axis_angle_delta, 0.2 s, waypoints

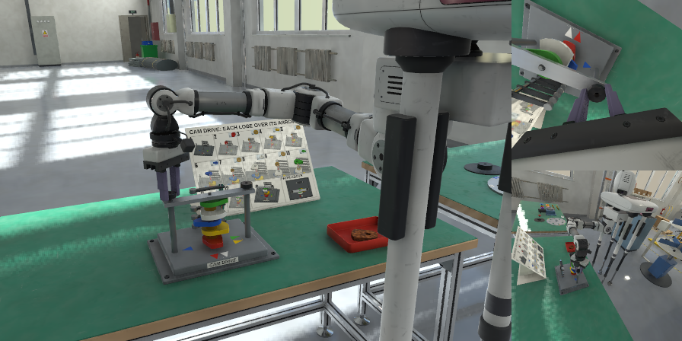R 699 285 1010, 0 1 -100, -46 89 1, 30. Base. Camera -263 643 1383, 81 -51 -30, -54 -84 -2

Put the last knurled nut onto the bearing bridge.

position: 0.1 0.0 0.0; rotation: -0.01 0.01 -1.00 31.7; gripper: 1.5
base: 0.0 0.0 0.0
